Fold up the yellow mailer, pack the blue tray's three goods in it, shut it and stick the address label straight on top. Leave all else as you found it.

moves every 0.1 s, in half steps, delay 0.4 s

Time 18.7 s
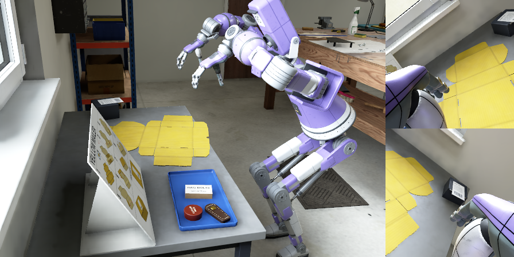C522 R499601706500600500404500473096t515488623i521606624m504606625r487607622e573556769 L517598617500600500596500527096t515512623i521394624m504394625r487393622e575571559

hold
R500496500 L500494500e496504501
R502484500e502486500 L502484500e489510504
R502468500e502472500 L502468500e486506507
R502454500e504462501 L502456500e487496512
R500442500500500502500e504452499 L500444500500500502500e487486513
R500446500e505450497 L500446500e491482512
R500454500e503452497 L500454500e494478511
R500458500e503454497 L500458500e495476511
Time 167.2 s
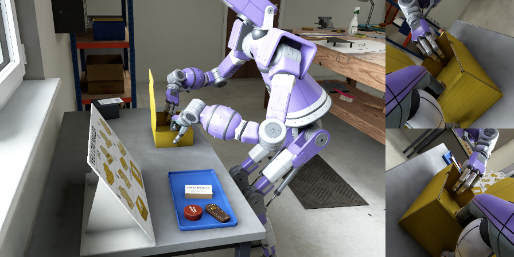C522 R474652653469592474518479404015t513534622i523563624m506565624r490544556e537621734 L484652596463593508521516403015t515468624i523438625m507437625r490456556e570620540

R491492600505520485500 L523492440506446493500i500499500
R489500606507522485500 L524496436504444493500
R489502606508522483500 L522496435504442493500
R490500602508522483500 L522496437506444493500
R489498606508522483500 L522496435506442493500e543498499
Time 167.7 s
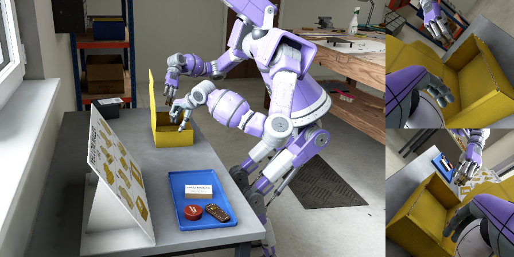C522 R473634660472593478513480403031t515524624i524569625m506570625r490540565e535612742 L487633589465594502539517410055t515488624i524418625m507418625r490459565e574613533

R491500609507522485500 L524496436504442491500e536504504
R491500607507524485500 L522496435504442491500
R490500604510522484500 L522496437504444493500
R489500606510522484500 L522496435504444493500
R490500604510522484500 L522496435504444493500
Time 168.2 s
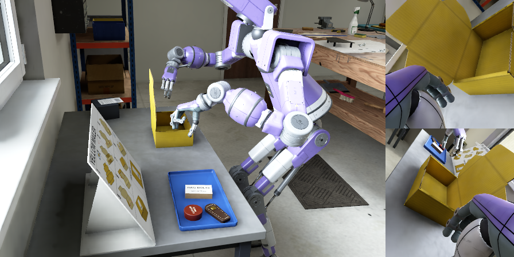C522 R471633690483598488489486402031t515524624i524570625m506570625r490540566e542601753 L494631571474596490582516445056t515489624i524418625m507417625r490459566e588610529

R492500586507520487500 L522496435504444493500
R494500566506514489500 L523496433504444493500
R496500538503508495500 L523496433504444491500
L521496433506444491500
L520494435504444493500
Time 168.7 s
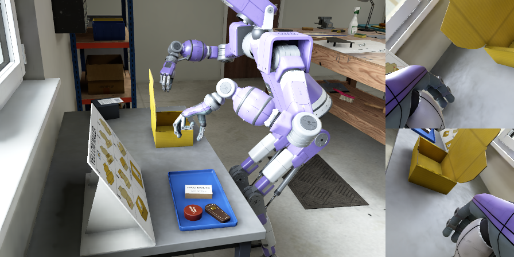C522 R469633718495600497468496405031t515524624i524570625m506570625r490540566e547592759 L500630554487598484599512492056t515489624i524418625m507417625r490459566e594611531

L522496435504444493500
L518496447504454493500
L513498458503464495500
L507498477501480496500
L504500491
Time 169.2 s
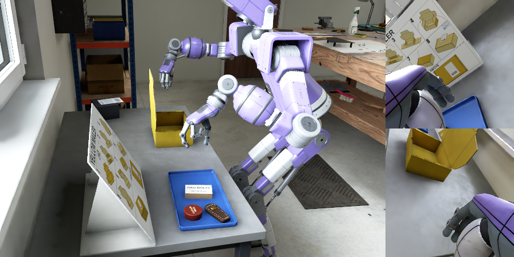C522 R468633727500600499462499408031t515524624i524570625m506570625r490540566e547590759 L506629538500599486593505536056t515489624i524418625m507417625r490459566e593612531

hold
L500500500500500500500
hold
hold
R502500502
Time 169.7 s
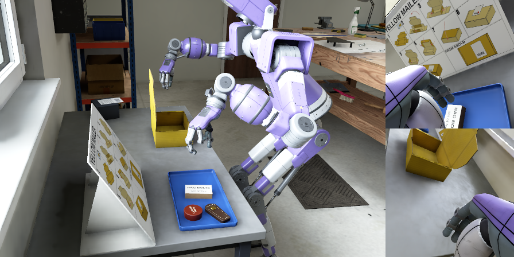C522 R468633727500600500462500408031t515524624i524570625m506570625r490540566e547590759 L510628528509599490577500564056t515489624i524418625m507417625r490459566e590612531

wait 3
B500501500
B500504500
B499509499
B499515499
B498520499
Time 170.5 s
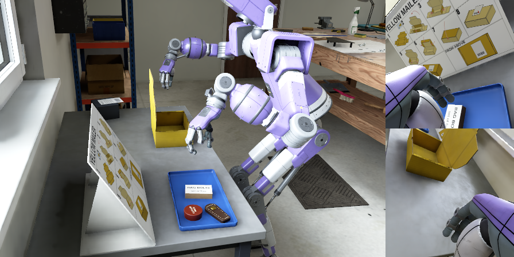C522 R468633727500600500462500408031t515524624i524570625m506570625r490540566e547590759 L510628528509599490577500564056t515489624i524418625m507417625r490459566e590612531

R500498498 L500502498 B498525499
B498529498
B498533497
B497536497
B497538497
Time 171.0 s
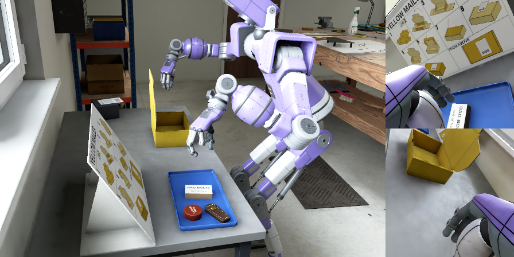C522 R470633722500600500461500408031t515524624i524570625m506570625r490540566e549590754 L511628523509599489577500564056t515489624i524418625m507417625r490459566e591612526

B497538498
B497539498
B497538498
B497536497
B497534497
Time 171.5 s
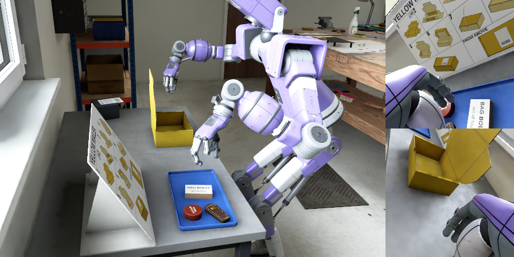C522 R475632709500600500461500408031t515524624i524570625m506570625r490540566e555590738 L514628509509599490577500563056t515489624i524418625m507417625r490459566e595612510

B498531498
B498527498
B498523499
B499518499
B499512499
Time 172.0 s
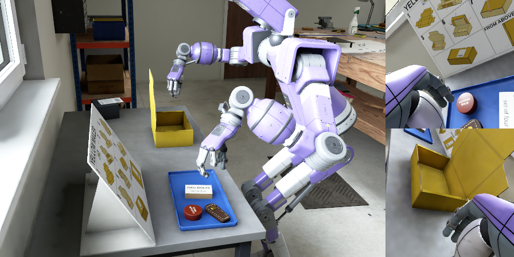C522 R482632690500600500460500408031t515524624i524570625m506570625r490540566e561590720 L519628490509599490578500563056t515489624i524418625m507417625r490459566e599612491

B500507499
hold
hold
hold
L502520498t500501500i500498500m499499500
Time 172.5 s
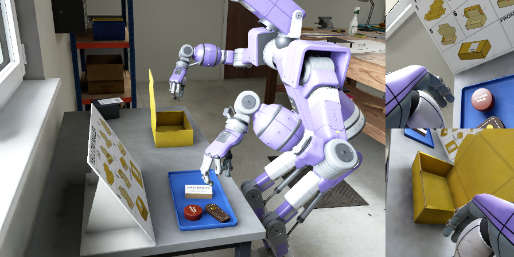C522 R485632679500600500459500409031t515524624i524570625m506570625r490540566e564590710 L521628479508599490578500562056t515489624i524418625m507417625r490459566e602612481

L503542496500502500500
L503570494500504500500i500499500
L503586493500506500500t500501500m500499500
L505586493500506500500
L503572494
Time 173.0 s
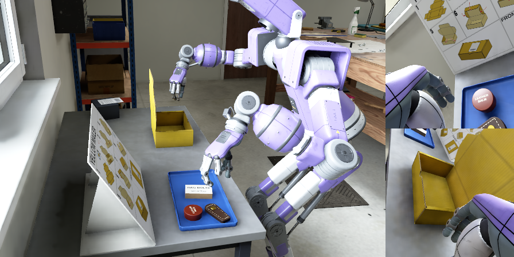C522 R485632679500600500459500409031t515524624i524570625m506570625r490540566e564590709 L521629479508599489578500562056t515489624i524417625m507417625r490459566e602613480

L502556498
L500542500
L500530500
L500522500
hold
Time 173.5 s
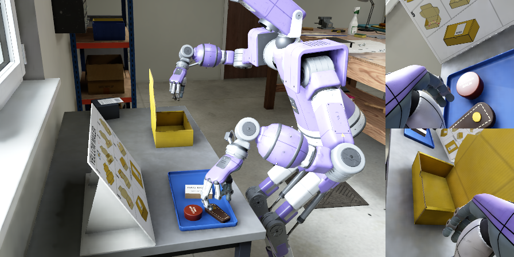C522 R485632679500600500459500409031t515524624i524570625m506570625r490540566e564590709 L522647477508599489581500559059t515490624i524416625m506416625r490459566e611618485

hold
L500500500
hold
hold
hold
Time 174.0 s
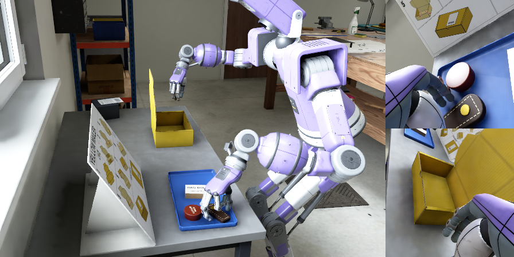C522 R485632679500600500459500409031t515524624i524570625m506570625r490540566e564590709 L522656477508599489581500559059t515490624i524416625m506416625r490459566e612620487

hold
L502498498
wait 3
Lt500495500i500505500m500505500
hold
Lt500495500i500505500m500505500
Lt500496500i500505500m500505500
Lt500496500i500505500m500505500
Lt500496500i500505500m500505500
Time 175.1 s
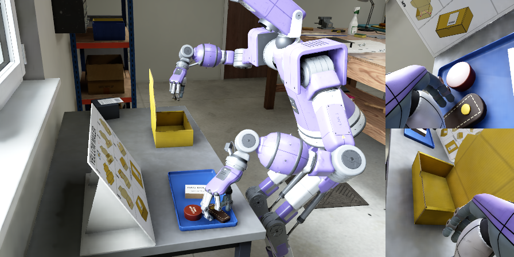C522 R485632679500600500459500409031t515524624i524570625m506570625r490540566e564590709 L523656477508599489581500559057t515489624i524417625m506417625r490459566e613619487

Lt500496500i500505500m500505500
Lt500496500i500505500m500505500
Lt500496500i500505500m500505500
Lt500496500i500505500m500505500
Lt500501500i500500499m500505500
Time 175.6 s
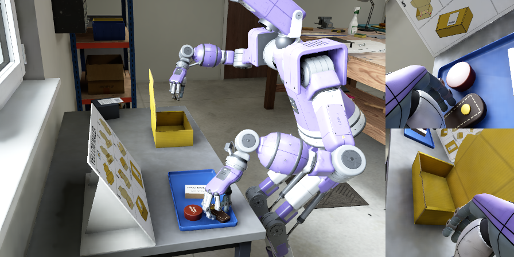C522 R485632679500600500459500409031t515524624i524570625m506570625r490540566e564590709 L523656477508599489581500559040t515482624i524426625m506426625r490459566e613619487

Lt500495499i500502499m500501499
Lt501488498i499505499m500503499r500500497
Lt501483497i499507499m500504498
Lt501485497m500506498
Lt501485497i499509498m500507498r500500497
hold
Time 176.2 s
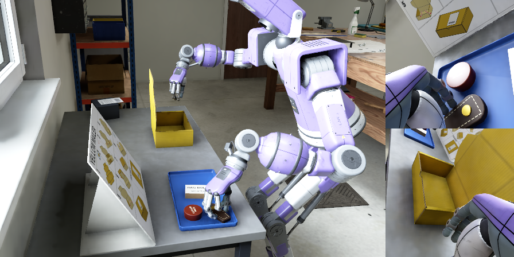C522 R485632679500600500459500409031t515524624i524570625m506570625r490540566e564590709 L523656477508599489581500559034t515480624i524430625m506431625r490459566e613619487

Lr500500497
hold
L500494500r500499497
L500484500
L498458500
L500428500r500499498
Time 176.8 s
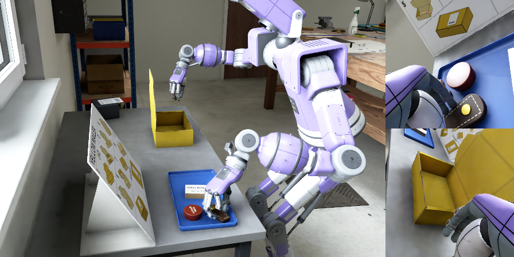C522 R485632679500600500459500409031t515524624i524570625m506570625r490540566e564590709 L523655477508599489581500559032t515478624i524431625m506431625r490459560e613619487

L496406511500504500500
L490400529500512500500
L483420558500522500500
L476458585500534500500
L468488602500540500500
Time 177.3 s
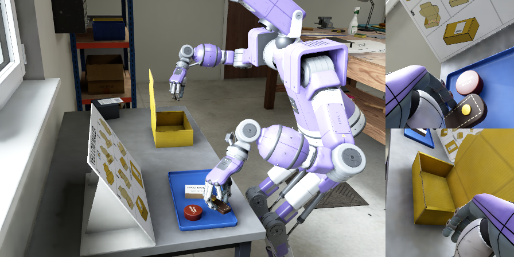C522 R485632679500600500459500409031t515524624i524570625m506570625r490540566e564590709 L523645477508599489581500559032t515478624i524431625m506431625r490458557e611618485

L467500610500542500500
L466500612500544500500
L466502614502544500500
L467502610502544500500
L467502610502544500500
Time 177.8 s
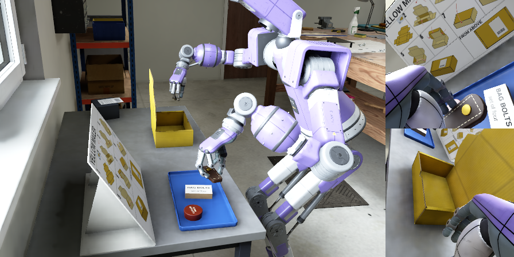C522 R485632679500600500459500409031t515524624i524570625m506570625r490540566e564590709 L517632496505599487593500536032t515478624i524431625m506431625r490458556e601615482

L467500610500542500500
L466502612500544500500
L466502612502544500500
L467502610502544498500
L467500610502542500500
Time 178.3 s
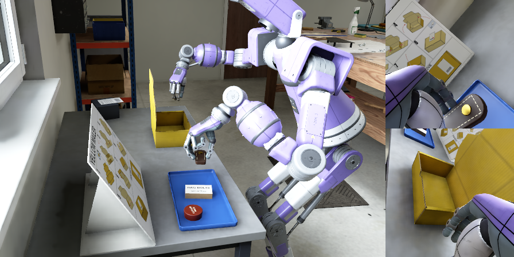C522 R485632679500600500459500409031t515524624i524570625m506570625r490540566e564590709 L509632522500599486600500502032t515478624i524431625m506431625r490458556e585620489

L466500612502544500500
L466502612502544500500
L465502611500544500500
L467500610500544500500
L467500608502542500500
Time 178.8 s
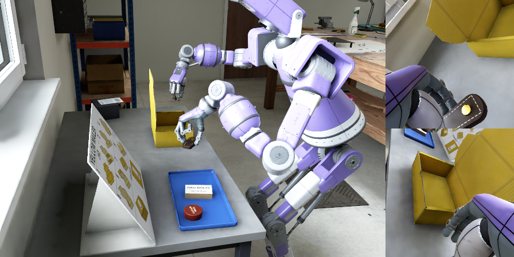C522 R485632679500600500459500409031t515524624i524570625m506570625r490540566e564590709 L499632553495599487592500460032t515478624i524431625m506431625r490458556e568623501

L467500608502542500500
L467502610502542500500
L465502609502544500500
L465502609502544500500
L467500610502544500500e452458572
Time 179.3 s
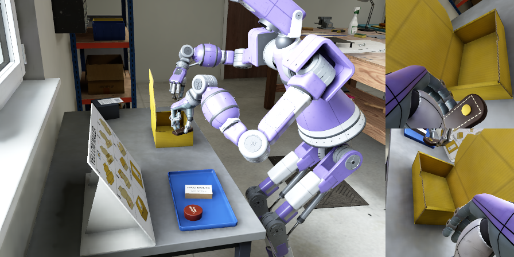C522 R485632679500600500459500409031t515524624i524570625m506570625r490540566e564590709 L491633579491599489572499431032t515478624i524431625m506431625r490458556e552621517

L466500612502544500500e448440568
L469500600502538500500e451430556
L476500575502528500500e463438544
L485500546502518500500e478460530
L492500521
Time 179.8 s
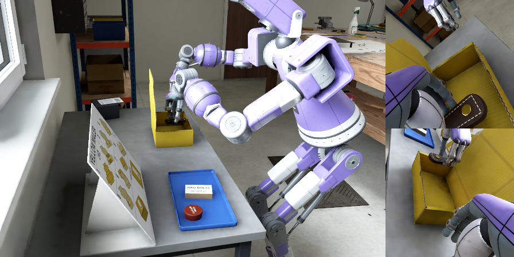C522 R485632679500600500459500409031t515524624i524570625m506570625r490540566e564590709 L482633611488599494537499407032t515478624i524431625m506431625r490458556e539613535

hold
hold
L500500498502500500500
L500500500
hold
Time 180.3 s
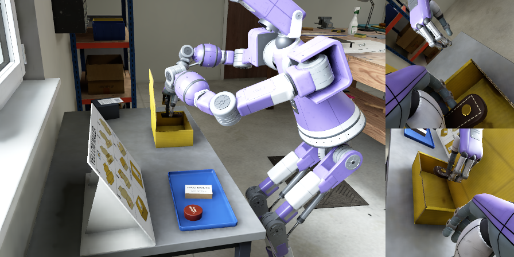C522 R485632679500600500459500409031t515524624i524570625m506570625r490540566e564590709 L477633625487599497519499402032t515478624i524431625m506431625r490458556e530600546

L500510502
L498526502e499496496
L498546502e496494489
L498560500e496494487
L500570500e500498492
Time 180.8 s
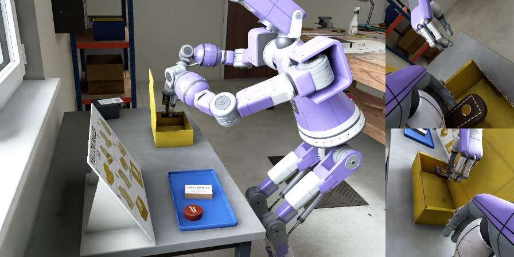C522 R485632679500600500459500409031t515524624i524570625m506570625r490540566e564590709 L477633625486599498519500402032t515478624i524431625m506431625r490458556e531601546

L500570500e499496496
L500560500e498498500
L500542498
L500524500e500498502
L502516500e498494502
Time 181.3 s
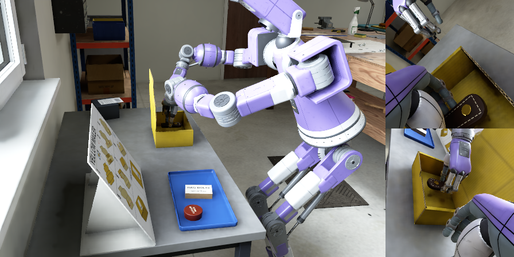C522 R485632679500600500459500409031t515524624i524570625m506570625r490540566e564590709 L477647625486599498519500402032t515478624i524431625m506431625r490458556e530600544

L500508500e496492499
hold
hold
hold
Lt501493499i500504499m500503499
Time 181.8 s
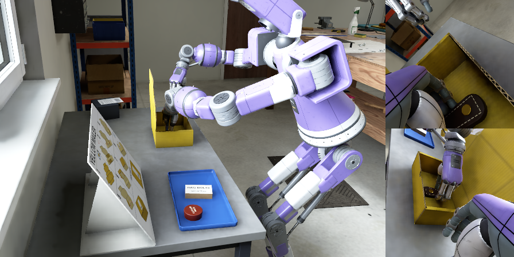C522 R485632679500600500459500409031t515524624i524570625m506570625r490540566e564590709 L477656625486599498519500402032t515478624i524431625m506431625r490458556e530599544

Lt500499500i500501500m500501500
Lt500501500i500499500m500499500e496494499
Lt500501500i500498500m500498500
Lt500502500i500497500m500497500
Lt500503500i500497500m500497500
L500500500t500504500i500495500m500494500r500501504
Lt500502500r500502506
Lm500497500r500502506
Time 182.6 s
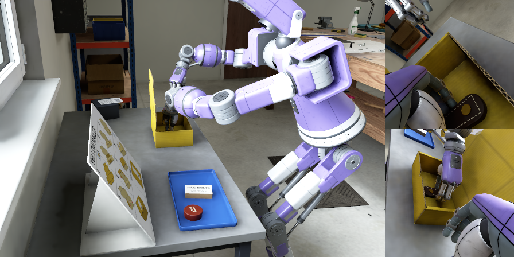C522 R485632679500600500459500409031t515524624i524570625m506570625r490540566e564590709 L477656625486599498519500402035t515480625i524429625m506430625r490458556e529598544

Lr500501505
Lr500500504
Lt500499500
L500486500e493484495
L500464500
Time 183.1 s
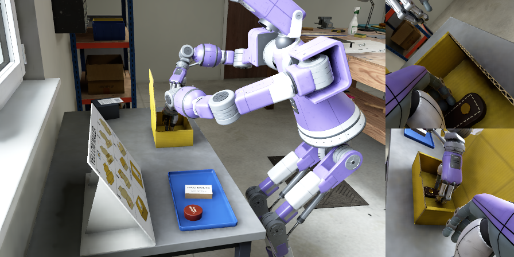C522 R485632679500600500459500409031t515524624i524570625m506570625r490540566e564590709 L477656625486599498519500402045t515484625i524423625m506423625r490460562e529598544

L498434498
L500410500
L503408482500498500500
L509426453501494496500
L513454419503490494500
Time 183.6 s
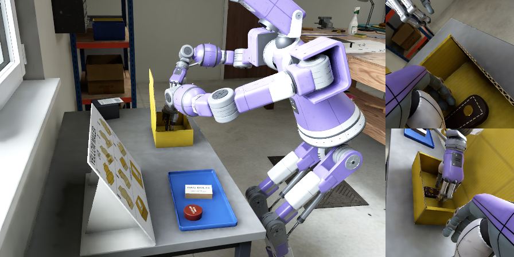C522 R485632679500600500459500409031t515524624i524570625m506570625r490540566e564590709 L477653625486599498519500402044t515483625i524423625m506423625r490460566e528595543

L517482401503488493500
L516496393503486493500
L519500392503486493500
L519502392504486491500
L519502390504484491500
